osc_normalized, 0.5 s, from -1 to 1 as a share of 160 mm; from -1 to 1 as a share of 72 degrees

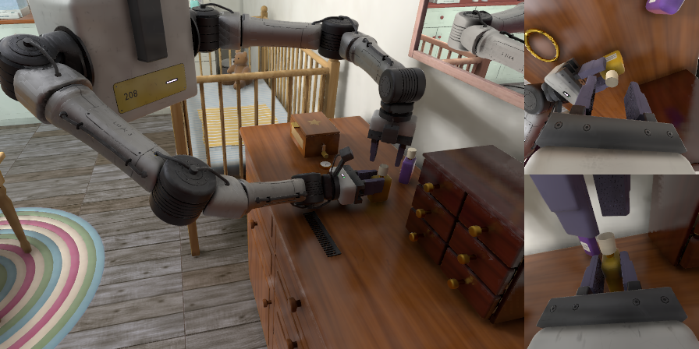R 586 237 60, 68 74 0, 74 -68 0, 28. L 597 250 129, 0 0 -100, 98 21 0, 47. Base. Camera 804 -528 557, -50 68 -54, 80 59 0

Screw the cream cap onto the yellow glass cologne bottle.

[0.000, 0.000, 0.000, 0.000, 0.000, 0.000, 0.54, -0.003, 0.000, -0.130, 0.002, -0.003, 0.013, 0.01, 0.000, 0.000, 0.000]
